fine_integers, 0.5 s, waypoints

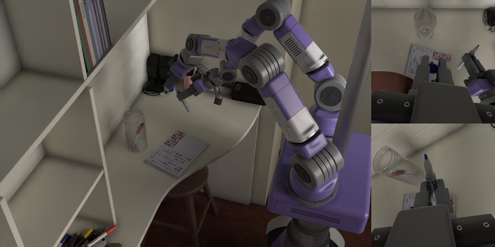R 578 -220 933, 77 15 -61, -7 -94 -32, 14. L 566 -79 1099, 51 -11 -86, -21 -98 0, 16. Camera 51 1210 2122, 25 -71 -66, -95 -32 -2
57794,-21978,93273,-25901,2913,-12151,1438,56609,-7855,109859,29583,-3074,8237,1607

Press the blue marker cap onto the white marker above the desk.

56841,-13690,97098,-21905,-2708,-16665,0,56608,-7877,109855,29582,-3075,8237,32
